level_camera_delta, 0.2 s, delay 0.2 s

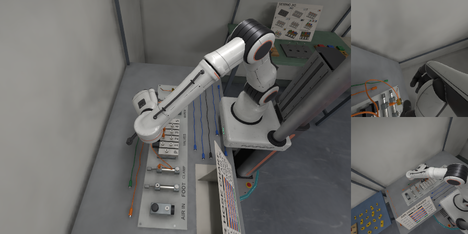R -76 681 556, 29 79 53, -57 -31 77, 26, tips 23 33 155, 24 100 156, 9 62 106, -14 57 94, -30 56 84. Base. Camera 903, 5 80 59, 100 -6 0

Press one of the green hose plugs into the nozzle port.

R461506565493546537501t500500500i500500500m500499499r500500500l500500500 B500500500
